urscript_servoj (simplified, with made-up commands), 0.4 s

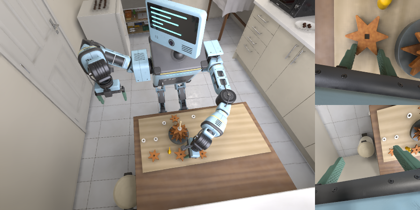R joints 28 126 27 101 131 -102 25, 392 -407 1152, 0 0 -100, 0 100 0, 110. L joints 112 3 -89 51 -82 72 -52, 621 -39 793, -5 -33 -94, -99 13 0, 46. Torso joints 342. Base. Camera 899 -219 1769, -57 4 -82, 14 99 -5
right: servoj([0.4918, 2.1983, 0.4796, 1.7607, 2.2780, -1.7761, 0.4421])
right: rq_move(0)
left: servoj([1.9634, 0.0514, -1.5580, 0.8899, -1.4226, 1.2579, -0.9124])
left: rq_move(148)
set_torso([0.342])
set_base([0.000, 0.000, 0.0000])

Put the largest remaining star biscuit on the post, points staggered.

right: servoj([0.4930, 2.1989, 0.4802, 1.7591, 2.2787, -1.7777, 0.4414])
left: servoj([2.0711, 0.1160, -1.5938, 1.0576, -1.4006, 1.2377, -0.6225])
left: rq_move(162)
